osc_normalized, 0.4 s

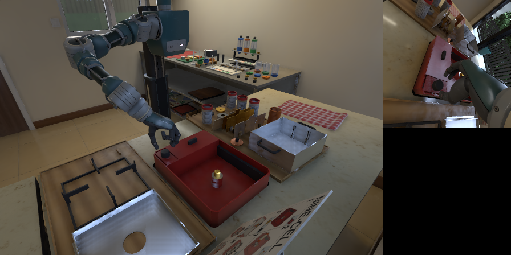R 517 -394 861, 11 -6 -99, 35 94 -1, 42, tips 15 18 124, 24 75 125, 6 75 126, -10 41 62, -21 39 57. Base. Camera 1025 -724 1277, -64 58 -50, 68 73 -2

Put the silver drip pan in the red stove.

[-0.002, 0.001, 0.002, 0.000, 0.000, 0.000, 0.13, 0.000, 0.000, 0.000, 0.000, 0.000, 0.000, 0.000, 0.000, 0.000, 0.000, 0.000, 0.014, -0.002, 0.000, 0.008, 0.000, -0.019, 0.023]
